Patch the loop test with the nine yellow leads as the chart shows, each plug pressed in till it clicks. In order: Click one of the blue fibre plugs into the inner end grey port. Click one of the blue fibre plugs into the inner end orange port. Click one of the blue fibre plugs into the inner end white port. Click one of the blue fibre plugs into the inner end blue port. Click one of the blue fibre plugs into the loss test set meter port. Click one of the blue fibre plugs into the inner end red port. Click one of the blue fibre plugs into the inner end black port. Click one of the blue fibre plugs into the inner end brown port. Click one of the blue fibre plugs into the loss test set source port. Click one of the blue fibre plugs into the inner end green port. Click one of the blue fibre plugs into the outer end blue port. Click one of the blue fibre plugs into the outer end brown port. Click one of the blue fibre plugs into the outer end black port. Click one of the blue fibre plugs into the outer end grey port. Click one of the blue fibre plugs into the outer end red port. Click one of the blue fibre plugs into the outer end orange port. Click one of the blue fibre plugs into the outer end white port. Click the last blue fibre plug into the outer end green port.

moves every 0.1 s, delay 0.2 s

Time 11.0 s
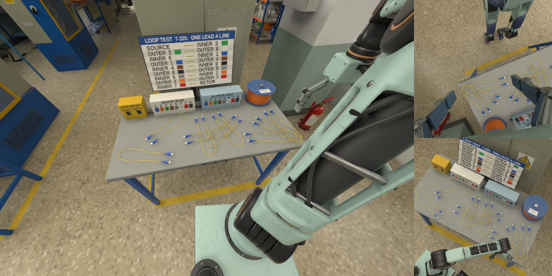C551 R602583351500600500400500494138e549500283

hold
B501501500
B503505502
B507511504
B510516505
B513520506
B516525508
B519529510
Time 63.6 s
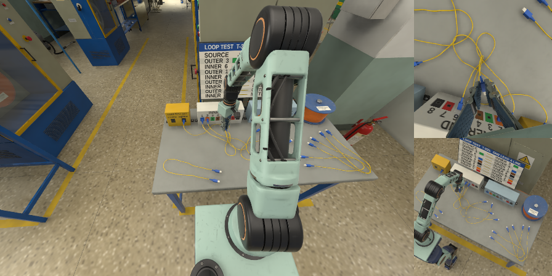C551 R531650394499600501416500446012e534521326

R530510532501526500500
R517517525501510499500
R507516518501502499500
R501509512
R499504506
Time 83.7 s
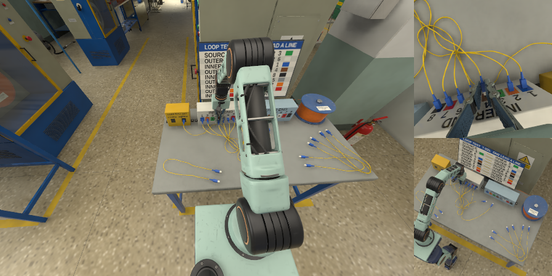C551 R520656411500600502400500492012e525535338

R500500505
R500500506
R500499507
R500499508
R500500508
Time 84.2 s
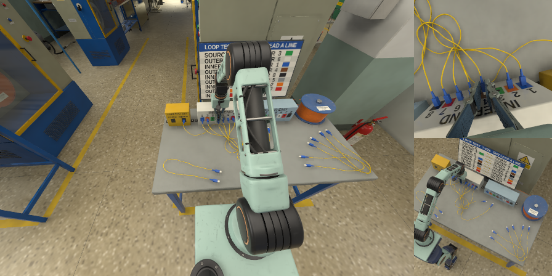C551 R520656413500600501400500492012e525537340

R500500509
R500500511
hold
R500500506
R501500502
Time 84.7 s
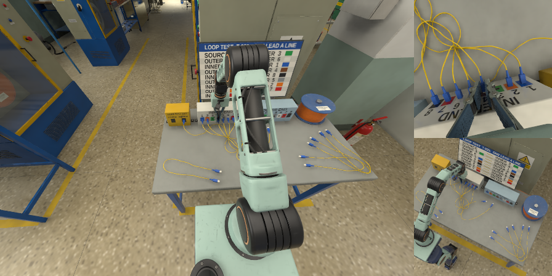C551 R520656415500600501400500492012e525539341

R501500500
R501500499
hold
hold
R501499499500500500510
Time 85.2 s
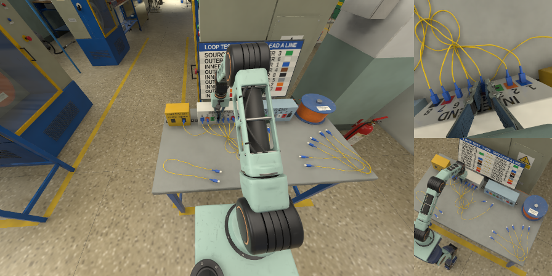C552 R520656414500600502400500492012e525538340

R501499499500500500509
hold
hold
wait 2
R500489490500502500506
R500479477500505500500
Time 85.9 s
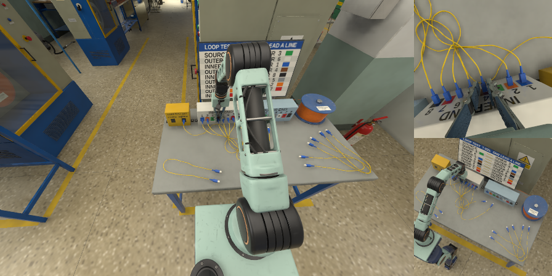C551 R520655414500600502400500492021e525538340

R499482461500516500500
R498493448499528500500e485468469
R498499442499536500500
R498499440499541500500
R499499441499544500500
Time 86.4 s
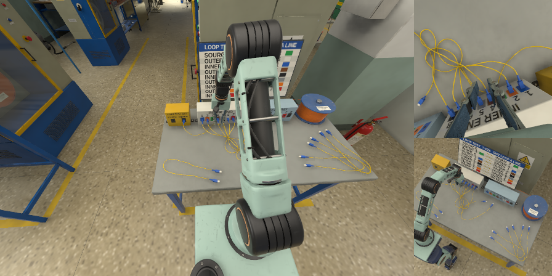C552 R520649399500600502401500516027e522525329

R498500439498546500500
R497500441498545501500
R498500441499545501500
R499500443499542500500
R498500444499540500500
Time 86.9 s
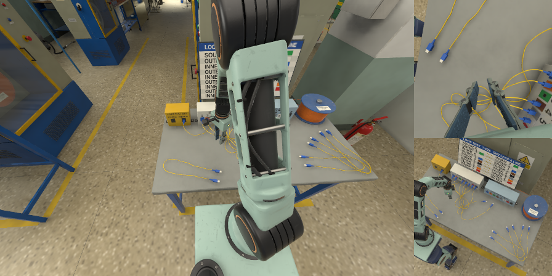C551 R519649366500600501445499583027e515511310

R498500452499533500500
R499500460499525500500
R499500469499518500500
R499500476499513500500
R499500487499507500500
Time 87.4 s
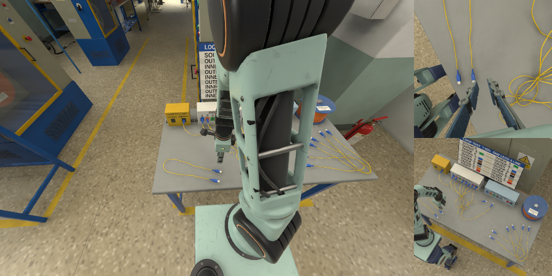C551 R518649336500600501512499599027e515503291

hold
R500500500
hold
hold
hold
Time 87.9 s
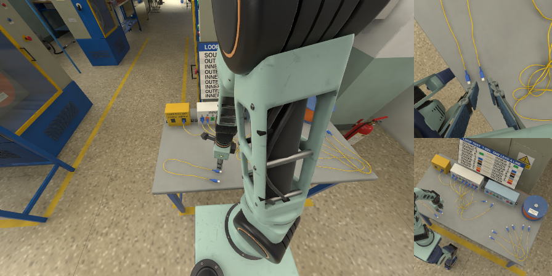C551 R518649331500600500521500598027e515502289

R495516501500501500500
R491532500500502500500
R492537500500502500500
R495534500
R498524500
R499516500500501501473
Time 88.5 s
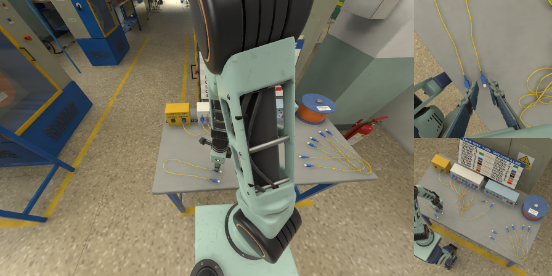C552 R515660331501600500523500597027e510508301

R499508500
hold
hold
hold
hold
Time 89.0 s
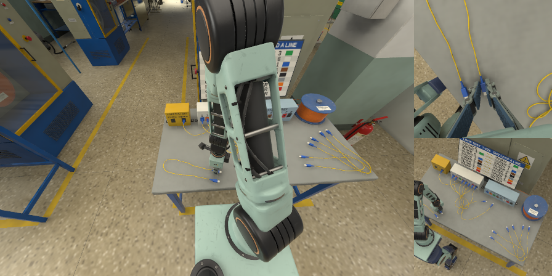C551 R514668331500600500524500597013e511513311

hold
hold
R500484500500499500500
R498468503500497500500
R487458512500488499500
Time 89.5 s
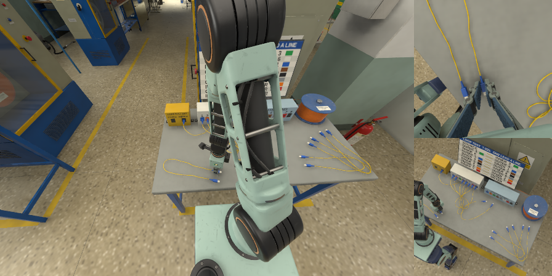C551 R514668332500600500524500597012e511513311

R476459524500476499500
R465474535500469499500
R458489543500465499500
R453498547500462499500
R453500547500461500500
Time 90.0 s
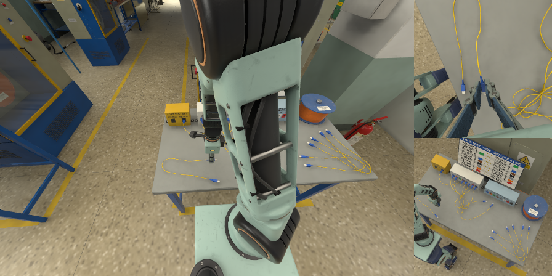C551 R505650341500600500493500600012e507506294

R454500546501460501500
R454500546501459501500
R454500546501460501500
R453501546501460501500
R454501546501463501500
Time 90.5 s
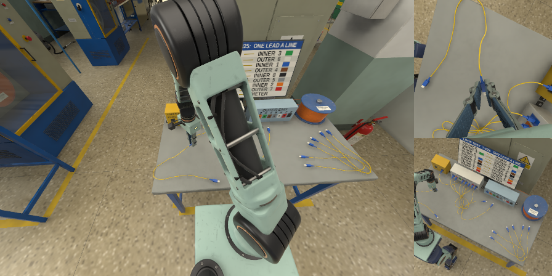C551 R477649369502600500422501562012e496519311

R455500546501465501500
R456500545501468501500
R461503541502474501500
R472510533502484501500
R483517525501494501500
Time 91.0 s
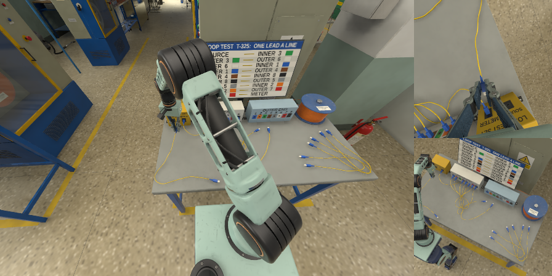C552 R455649391501600501400501507012e491535324

R492515518
R497509513
R500504507
hold
hold
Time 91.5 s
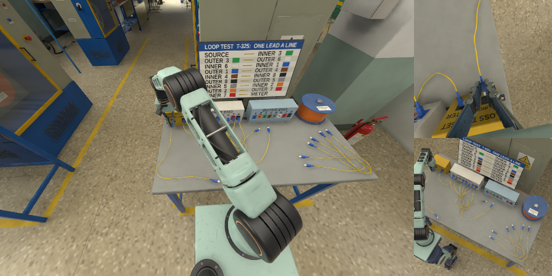C552 R446655404500600502400500492012e487551333

hold
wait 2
R501499502
R501499505
R501499506
R500500506
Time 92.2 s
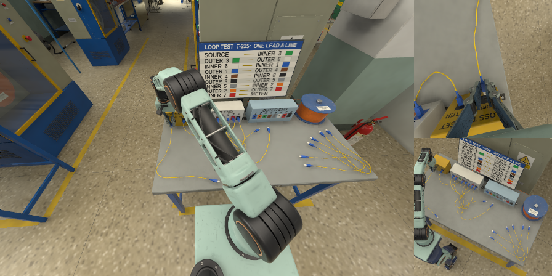C551 R447655405500600502400500493012e488552334

R500500505
R500500506
R500500506
R499500507
R499499508
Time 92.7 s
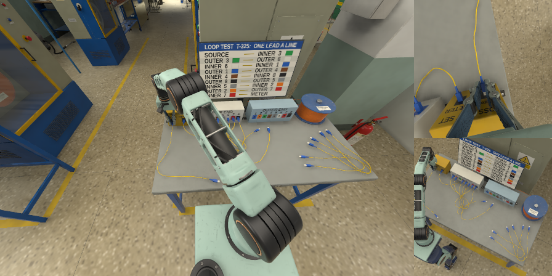C551 R447655408500600502400500493012e488555335

R499499509
R499499510
R499499511
R499499508
R499499504
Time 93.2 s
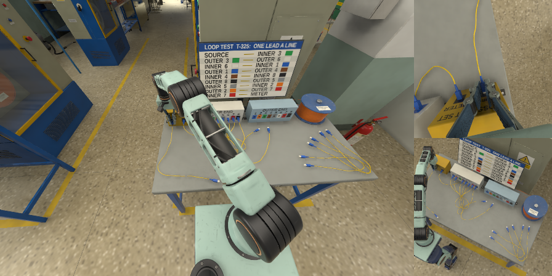C551 R447655410501600500400501493012e488559338

R499499500
R499499499
hold
hold
R500499499500500500510
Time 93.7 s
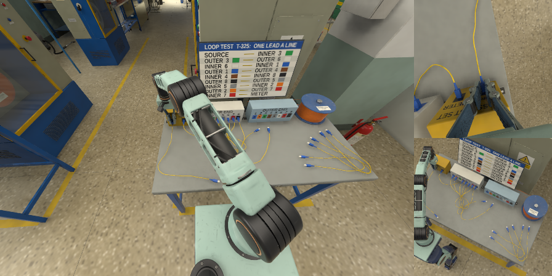C552 R447655410500600502400500493012e488557336

R500499499500500500509
hold
R500500499
hold
hold
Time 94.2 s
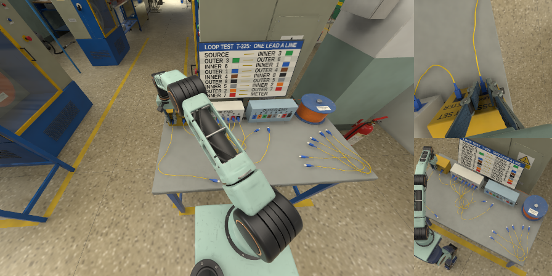C551 R447655410500600502400500493021e488557336

hold
R500490495
R500479488500500500506
R501475480
R501479475
R501484476
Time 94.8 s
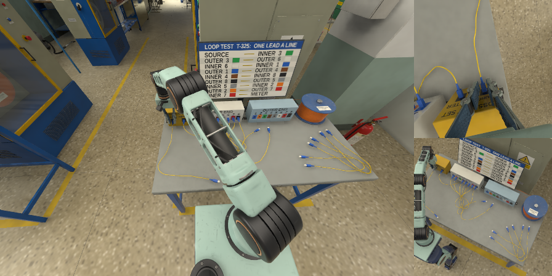C552 R447651407500600502400500493024e488552334

R501487480
R501493488
hold
hold
hold
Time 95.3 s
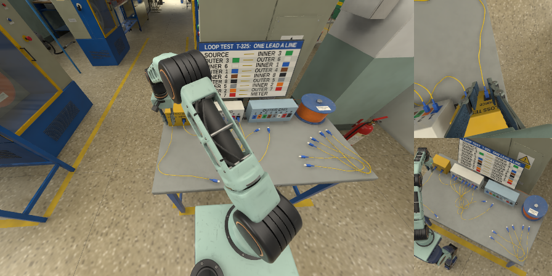C551 R447642396500600502400500493027e489538326

hold
B500498500
B500493500
R501500500 B500488500
B500484500
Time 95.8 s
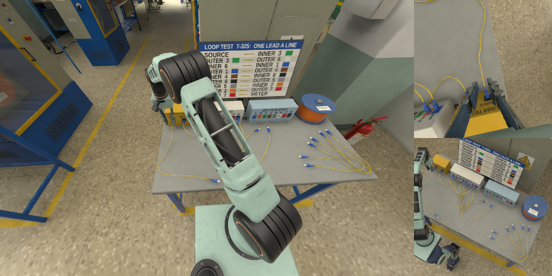C551 R447643396500600502400500493027e490538327

B499480500
B499476500
B499472500
B499469501
B499466501
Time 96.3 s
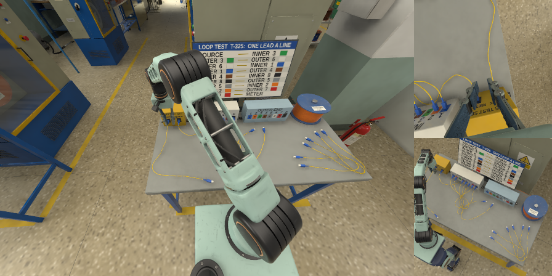C551 R448643396500600502400500493027e490538326

B499465500
B499463500
B499463500
B499463500
B499464500
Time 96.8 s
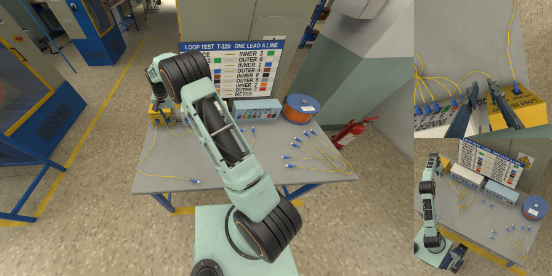C551 R447643396500600502400500493027e489538326

B499464500
B500466501
B500468501
B499471500
B499475500
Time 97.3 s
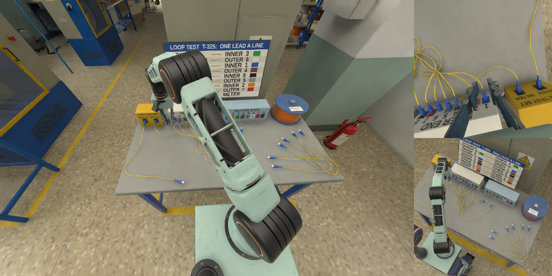C551 R447643396500600502400500493027e489538327

B499479500
B500483500
B500487500
B500491500
hold
